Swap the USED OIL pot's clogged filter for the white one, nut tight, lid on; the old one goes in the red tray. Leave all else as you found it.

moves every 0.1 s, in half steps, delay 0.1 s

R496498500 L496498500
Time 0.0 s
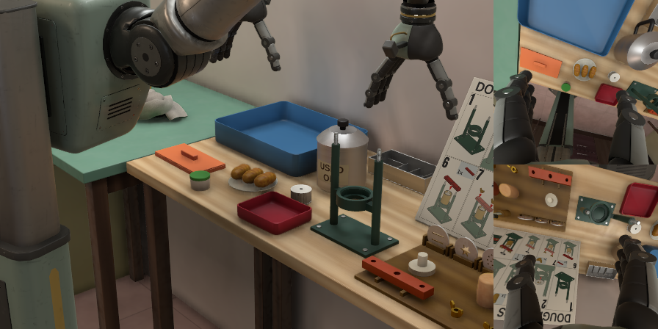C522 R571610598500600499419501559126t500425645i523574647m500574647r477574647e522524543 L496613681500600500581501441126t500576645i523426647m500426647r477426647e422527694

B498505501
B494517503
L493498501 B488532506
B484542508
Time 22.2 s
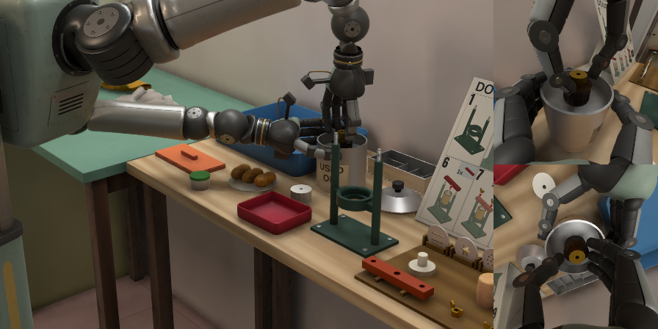C522 R547647662500600507490493599036t500473645i523525646m500526646r477526646e525551589 L545655662598512482482500402101t500562645i523449647m500443646r477443646e397643684

R496496500500612500500e497492505
R496498500499610502500 Lt500493501i500501500m500506500r500505500
R496496500500612500500 Lt500491501m500507500r500506500
R496498500500610500500t500501500i500499500m500499500r500499500e499498515 Lt500490501i500502500
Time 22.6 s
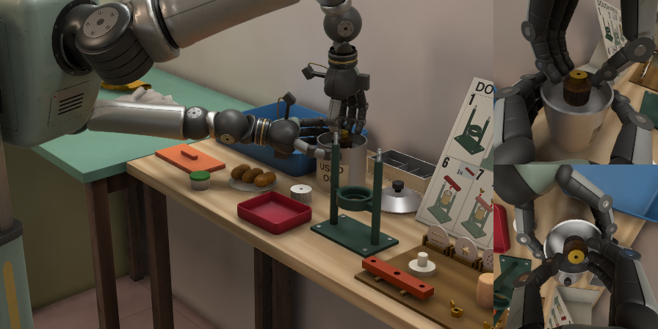C522 R547646662505600505568493573036t500473645i523525646m500526646r477526646e524550591 L545655662598512482482500402101t500562645i523449647m500443646r477444646e397643684

R497498501502594501500t500504500i500496500m500496500r500496500 Lt500491501i500501500
R497498501500574500500t500508500i500492500m500492500r500492500 Lt500493501i500499500m500506501r500505501
R496498498500544500500t500511500i500490500m500489500r500490500 Lt500495501m500505501r500504501
Rt500501500i500500501m500499500r500499500 Lt500496501i500498500
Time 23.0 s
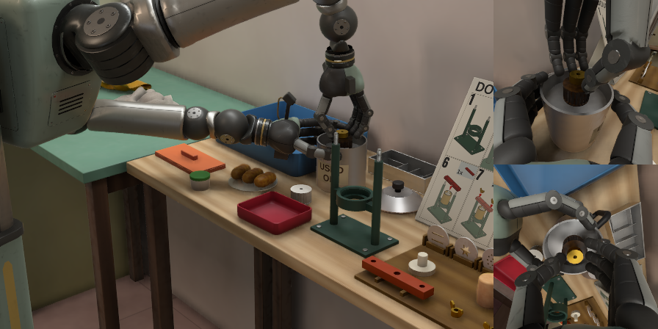C522 R547647663507600502596492527023t500479645i523519646m500520647r477519646e524550593 L545655662598512482482500402101t500561645i523449647m500442646r477443646e397643684

Rt500504498i500499499m500499499r500499499 Lt500497501m500505501
Rt500508497i500498499m500497499r500498499 Lt500495501
R497498501500498500500t500512495i500495498m500495498r500495498 Lt500493501i500501500m500506501r500505501
R496498500500476500500t500511496r500496499 Lt500491501i500502500
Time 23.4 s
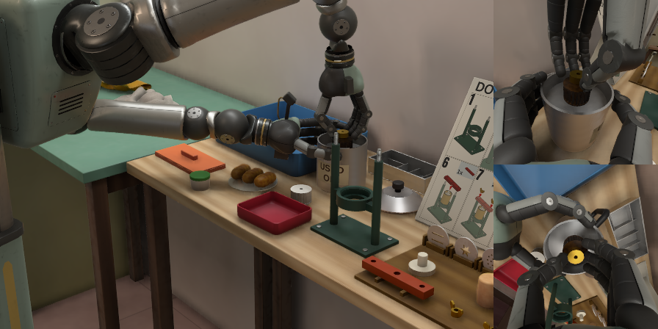C522 R547647662507600502596493527020t500481644i523516646m500519646r477517645e524550593 L545655662598512482482500402102t500562645i523448647m500442646r477443646e397642684

R495498497500448500500t500511496i500496499m500493498r500496499 Lt500490501m500508500r500506500
R496496495501420498500t500509497 Lt500490501i500502500r500507500
R497496496501398498500m500491498 Lt500491501
R499496497500390500500i500498500m500490498r500498500 Lt500492501i500500499m500507501r500506501
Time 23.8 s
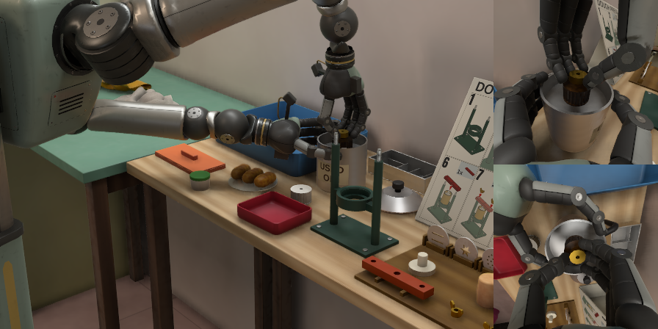C522 R547647662505600506567492574019t500484643i523513645m500521646r477513644e524548590 L545655662598512482482500402101t500561645i523450647m500443646r477444646e397643684

R499496497500388500500m500489497 Lt500494501i500499500m500506501r500505501
R500496500500386500500 Lt500495501i500498500m500505501r500504501
R500496500501386498500t500508498 Lt500496501i500498500
R498498499501386498500i500499500m500488497r500499500 Lt500496501i500498500m500504501
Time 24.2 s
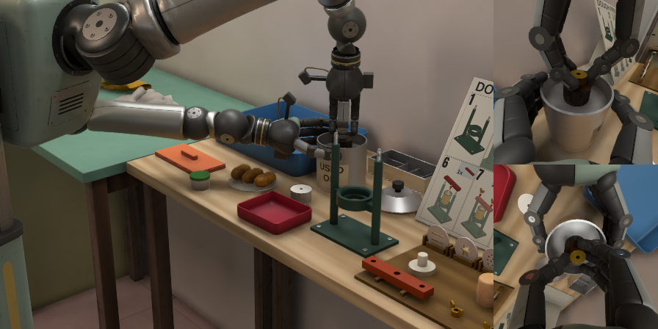C522 R547647662499600508491492599019t500484643i523512645m500521647r477512645e522544591 L545655662598512482482500402102t500562645i523449647m500443646r477444646e397643684

R498498499498388499500 Lt500497501r500503501
R500498500498388499500t500509497i500499500r500499500 Lr500502500
R499498502500386500500i500499500m500487497r500499500 Lt500493501i500501500r500503500
R497498501500388500500 Lt500490501i500502500m500505500r500504500
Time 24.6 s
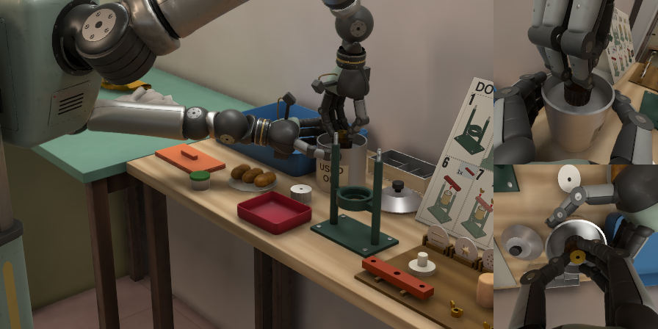C522 R548646662494600504420493560019t500484644i523511645m500521647r477511644e519539598 L545655662598512482482500402102t500564645i523448647m500444646r477444646e397643684

R497498501501386498500e492496535 Lt500489501
R497498501501388498500e500510525 Lt500490501
R498498499501386498500e503514524 Lt500492501
R498498499499388497500t500510497i500499500m500486496r500499500e500510525 Lt500494501i500499500m500504500r500503500
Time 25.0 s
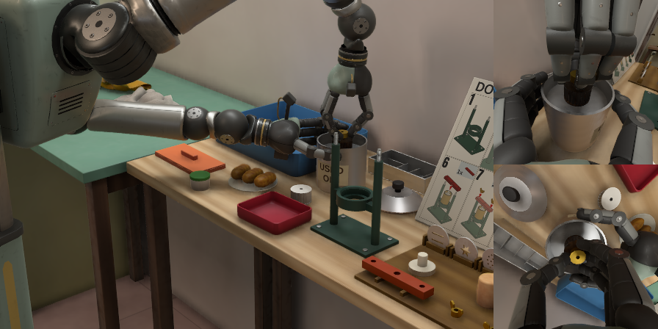C522 R548646663493600499403492479019t500484644i523510645m500521647r477510644e518539603 L545655662598512482482500402101t500563645i523449647m500444646r477444646e397643684

R496498500499388497500e500510525 Lm500503501r500502500
R496498500501388498500e498508520 Lt500495501i500498500
R496500500501388498500e501508514
R496498498499388497500e501508510 Lt500496501
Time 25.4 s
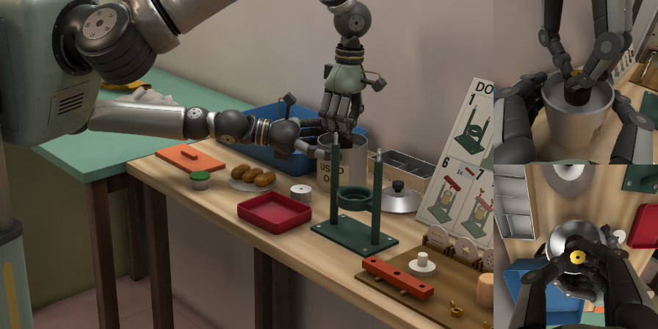C522 R547646664496600494450493413019t500484645i523509645m500520647r477510644e518540606 L545655662598512482482500402102t500563645i523448647m500443647r477444646e397642684

R496500498499388497500e501504507 Lm500503500
R495500497501386498500e502502501 Lt500494501
R495498497501386498500t500511496i500499500m500485495r500499500e504504493 Lt500493501i500501500
R497498496501388498500e502500492 Lt500492501m500504500r500503500
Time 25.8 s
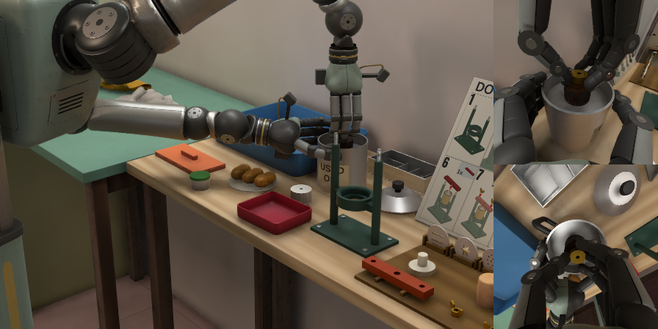C522 R546646663502600493532492406019t500484645i523509645m500520647r477509644e518540605 L545655662598512482482500402102t500563645i523448647m500443646r477444646e397642684

R497498496501388498500e502500488
R497498496501388498500e502498488
R497498496501392498500t500509497m500488497 Lt500494501r500504501
R497500496501404498500t500503499m500496499
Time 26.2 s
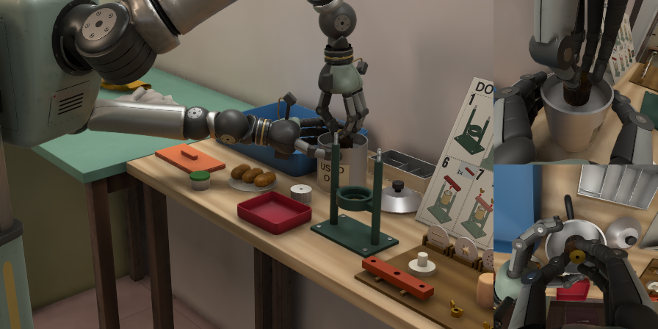C522 R546646663507600497591492460019t500484645i523508645m500520647r477509644e517538602 L545655662598512482482500402102t500562645i523448647m500443646r477443646e397642684

R496498498500426500500t500499500m500501500 Lt500495501
R496498498500456500500i500501500r500501500
Rt500499500i500502500m500501500r500502500 Lt500494501
hold
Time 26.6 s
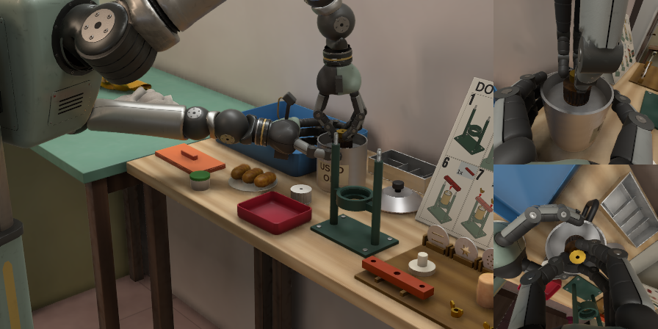C522 R546646663508600499600492494022t500482645i523509645m500522647r477509644e516535601 L545655662598512482482500402102t500562645i523448647m500443646r477443646e397642684

Rt500497500i500504500m500502500r500504500
Rt500493500i500509501m500506500r500509501
Rt500489499i500513501m500508499r500513501
Rt500492500i500512502m500505500r500512502
R498498499500504500500t500496499i500508501m500501499
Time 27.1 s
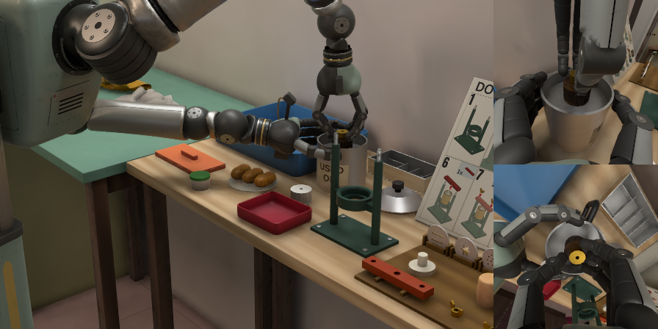C522 R546646663508600499600492494035t500475645i523519645m500528647r477519645e516535601 L545655662598512482482500402102t500562645i523448647m500443646r477444646e397642684

R500498500500524500500t500499500m500498500r500504501e507514504
R500498500500552500500i500502500
R501498498500580500500m500498500
R500496500500600500500i500501500r500501500
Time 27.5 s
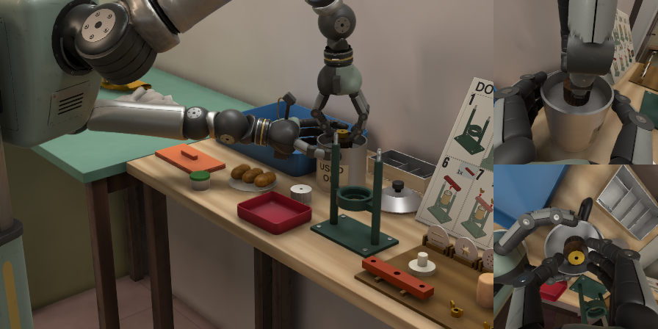C522 R547646663507600497594492468037t500472645i523525646m500527647r477525646e518538602 L545655662598512482482500402102t500562645i523448647m500443646r477444646e397643684

R497498501500610500500e513528514
R500498500500612500500
R501498498500612500500
R498498499498614499500
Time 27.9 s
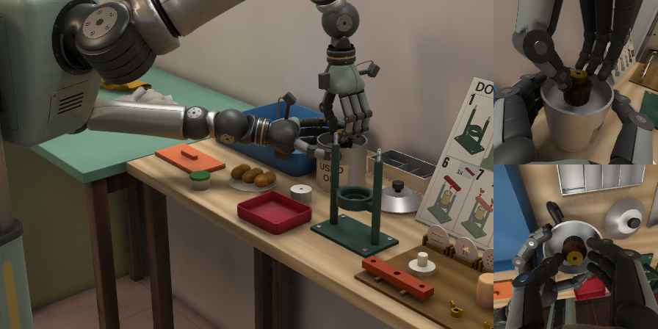C522 R547646663503600493541493409036t500472645i523525646m500526647r477525646e520543603 L545655662598512482482500402102t500562645i523448647m500443646r477444646e397642684

R497496501500612500500e511530504
R498496499500612500500
R499498497500612500500e507516499
R498498499500612500500
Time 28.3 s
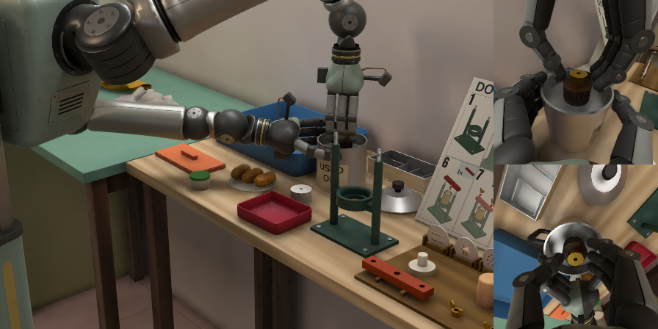C522 R547646663497600493460493409036t500472645i523525646m500526647r477526646e522547602 L545655662598512482482500402102t500562645i523448647m500443646r477444646e397643684

R498498499500614500500e505508496
R498498499500614500500
R496496498500614500500e504506484
R497498496500612500500
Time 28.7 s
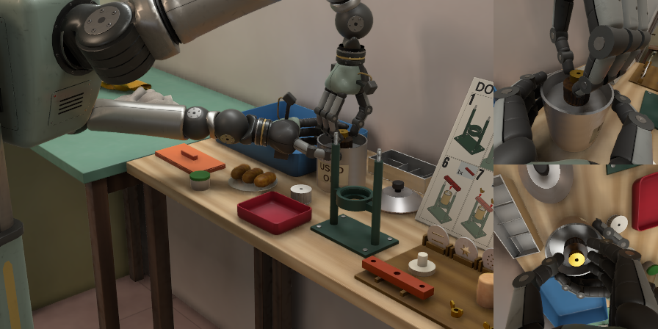C522 R547646663493600498405493469036t500472645i523525646m500526647r477526646e523549598 L545655662598512482482500402102t500562645i523448647m500443646r477444646e397643684

R496498498500612500500e503504481
R496498498500612500500e502500483
R496496498502614501500e502500483
R495496497502614501500
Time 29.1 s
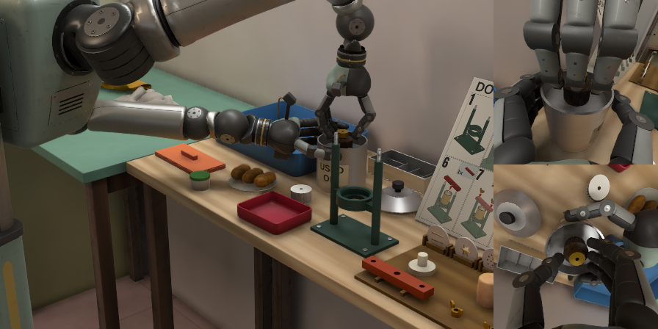C522 R547646663494600503414493550036t500472645i523525646m500526647r477526646e524549593 L545655662598512482482500402102t500562645i523448647m500443646r477444646e397642684

R495498497500614500500e503506486
R496498500499614502500
R496496500500612500500e500500496
R496498500500612500500
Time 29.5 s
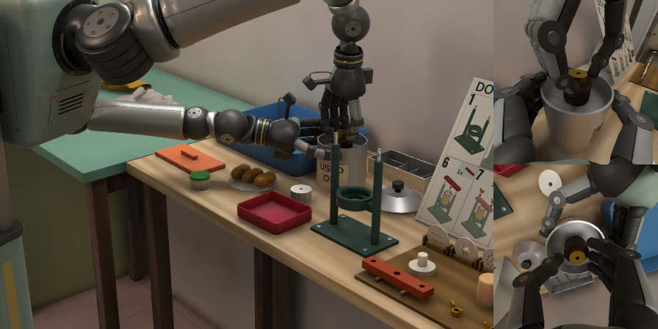C522 R547646662499600507481493598036t500472645i523526646m500526647r477526646e525550590 L545655662598512482482500402102t500562645i523448647m500443646r477444646e397643684

R496498500502612501500e500500504
R496498500502612501500e497492510
R496496500500614500500
R496498500500610500500t500501500i500499500m500498500r500499500
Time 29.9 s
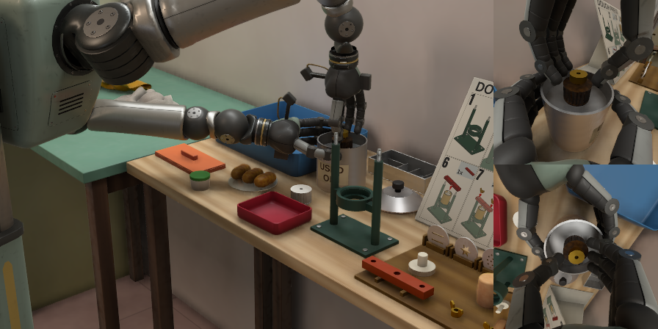C522 R547646662505600506560492580036t500472645i523526646m500526647r477526646e524549590 L545655662598512482482500402102t500562645i523448647m500443646r477444646e397642684

R496498500500594500500t500505500i500496500m500494500r500495500
R497498501500576500500t500508500i500492500m500491500r500492500
R496498500500544500500t500511500i500490500m500489500r500489500
R496498498500516500500t500507500i500491500m500494499r500495500
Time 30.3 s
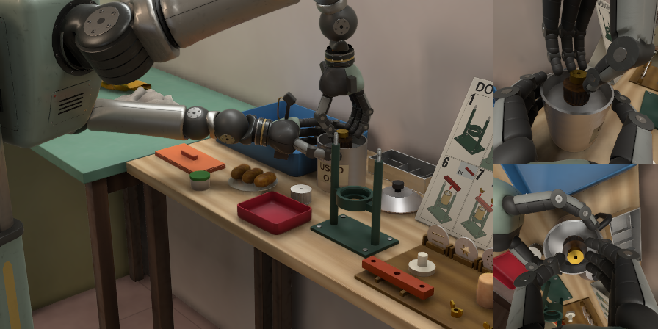C522 R547646663508600502596492529025t500477645i523521646m500520647r477520647e524550593 L545655662598512482482500402102t500562645i523448647m500443646r477444646e397642684

Rt500499500i500495500m500499499r500495500
Rt500503499i500501500m500496499r500499500
R497498501500496500500t500508497i500499499m500493498r500497499
R496498500500474500500t500513495i500497498m500491497r500496498
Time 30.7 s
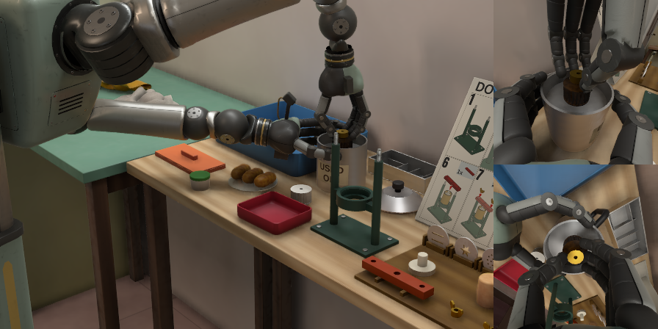C522 R547646662507600502596492526022t500479645i523515646m500519647r477515647e524550593 L545655662598512482482500402102t500562645i523448647m500443646r477444646e397642684

R495496497500448500500t500514495i500495498m500490497r500495498
R496496495500420500500
R496496495501398498500t500511496m500488496
R497496496501390498500m500487496r500498500
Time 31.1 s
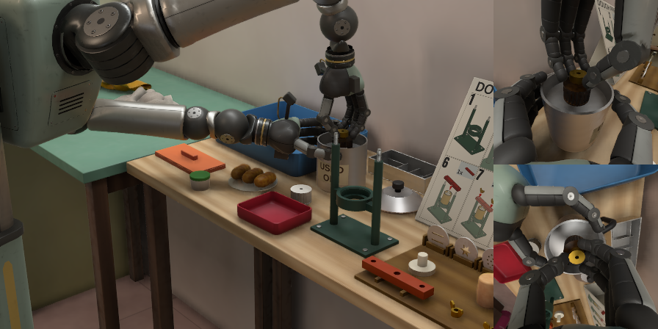C522 R547646662506600504575493566020t500483644i523511644m500520648r477511645e524548590 L545655662598512482482500402102t500562645i523448647m500443646r477444646e397642684

R499496497500388500500m500486496
R500496500500390500500i500499500
R500498500500388500500
R499498497500384500500
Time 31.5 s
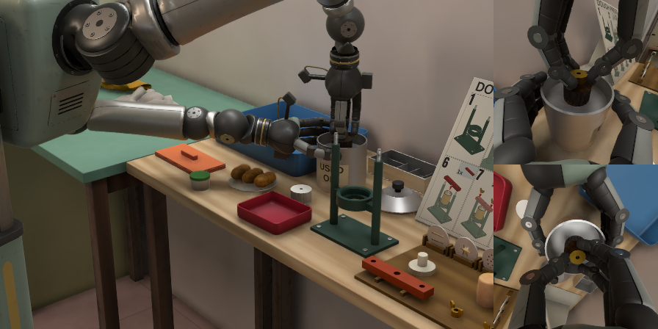C522 R547646662500600508502492600020t500483644i523510644m500521648r477509645e522545591 L545655662598512482482500402101t500562645i523448647m500443646r477444646e397642684

R499498497498386499500
R500496500499388497500
R499496502501388498500m500484495
R499498502500388500500
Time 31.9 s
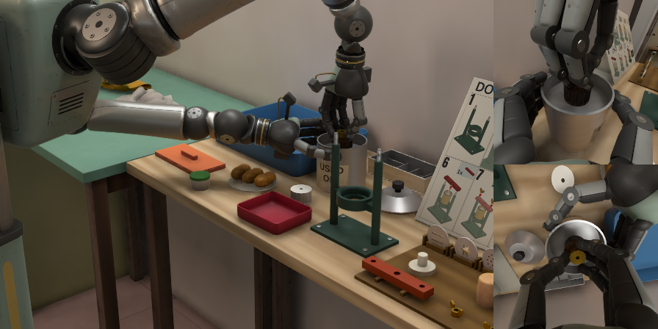C522 R548646662494600505420493559020t500483644i523510644m500521648r477509645e519540597 L545655662598512482482500402102t500562645i523448647m500443646r477444646e397642684

R498498499498388499500e489492542 Lt500494501r500503500
R497498501499386497500e496506532
R497498501501386498500e500510525
R497496501500388500500e501512523 Lt500494501r500502500
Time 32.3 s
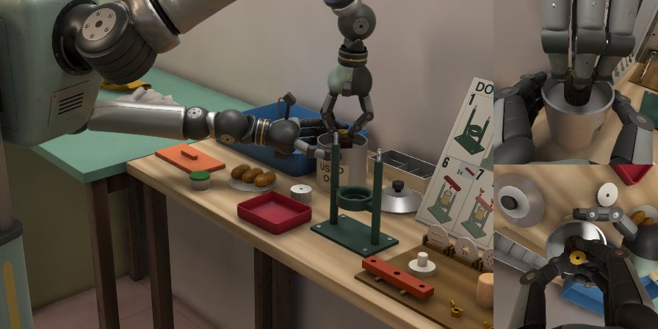C522 R548646663493600499401493490020t500483644i523510644m500521648r477509645e518539603 L545655662598512482482500402102t500563645i523448647m500443646r477444646e397643684

R496496500500386500500e501510523 Lt500495501i500499500m500503500
R496498500501388498500e499508518
R496498500501388498500e499506515 Lt500496501
R496498500501388498500e498502512
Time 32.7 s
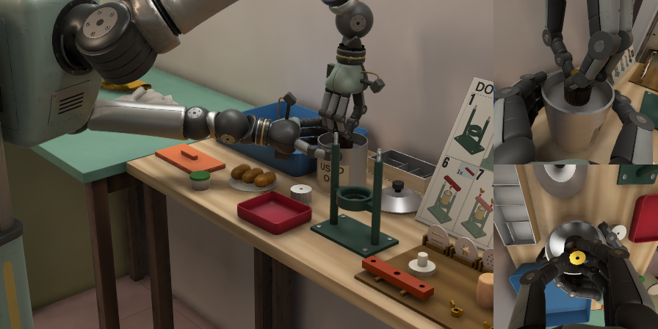C522 R547646663495600494441492420020t500483644i523510644m500520648r477509645e518540606 L545655662598512482482500402102t500563645i523448647m500443646r477444646e397643684

R496496500501386498500e499502506
R494496499501386498500e504506497 Lt500495501
R495498497501386498500e501500494 Lt500494501
R495498497501388498500e502498492 Lm500503501
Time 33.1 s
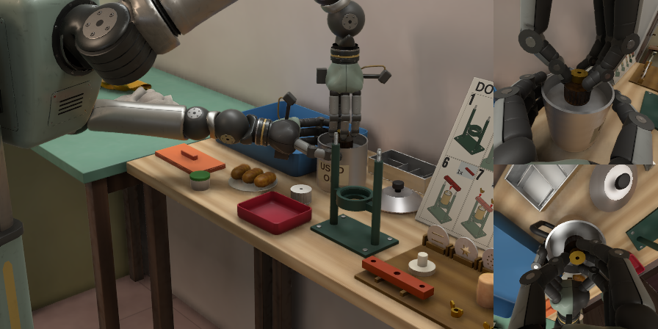C522 R547646663501600492521492403020t500483644i523510644m500520648r477509645e518540606 L545655662598512482482500402102t500563645i523448647m500443646r477444646e397642684

R495498497501388498500e501496489
R495496497501388498500e502498483 Lt500494501
R495496497501390498500t500508497m500488496 Lt500492501i500501500m500505500r500504500
R496498498500406500500t500503499m500495499 Lt500491501i500502500m500506500
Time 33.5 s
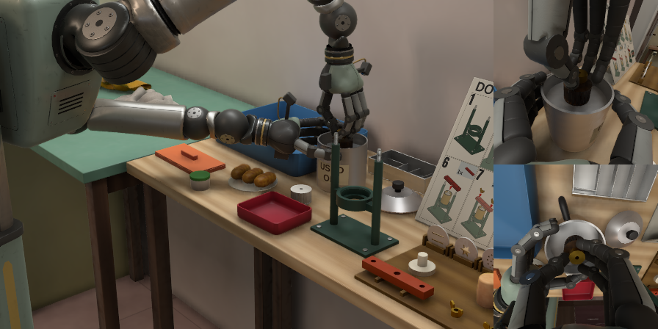C522 R546646663507600496587492451020t500483644i523510644m500520648r477509645e518538602 L545655662598512482482500402102t500562645i523448647m500443646r477444646e397643684

R496496498500426500500t500499500m500501500e497492494 Lr500505501
R496496498502456501500i500501500r500501500 Lt500493501i500501500m500506501
Rt500499500i500502500m500501500r500502500 Lt500495501m500505501r500505501
R496498498500498500500 Lt500496501i500499500r500504501
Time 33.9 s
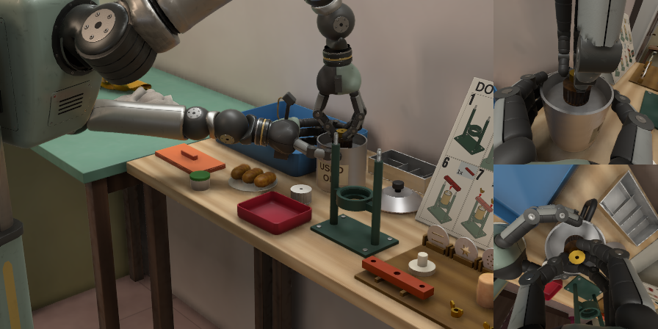C522 R546646663508600500600492494023t500481645i523510644m500522648r477509645e517537600 L545655662598512482482500402101t500562645i523449647m500442646r477443646e397643684

Rt500498500i500504500m500502500r500504500
Rt500494500i500509501m500505499r500509501 Lt500496501i500498500m500504501
Rt500492500i500512502m500506499r500513501 Lt500495501i500499500
Ri500510502m500503499r500512501 Lt500494501m500505500
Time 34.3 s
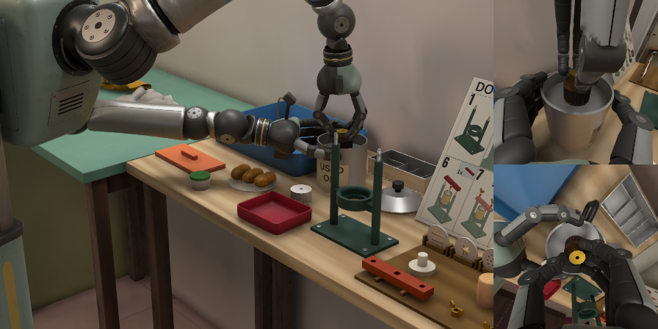C522 R546646663508600499600492494029t500478645i523516645m500524647r477515645e517537600 L545655662598512482482500402102t500563645i523448647m500443646r477444646e397643684

R498498499500510500500i500507501r500508501 Lt500491501i500502500m500506500r500505500
R500498500500536500500 Lt500490501
R502498501500566500500 Lm500506501
R502496501500592500500m500499500 Lt500493501m500506501
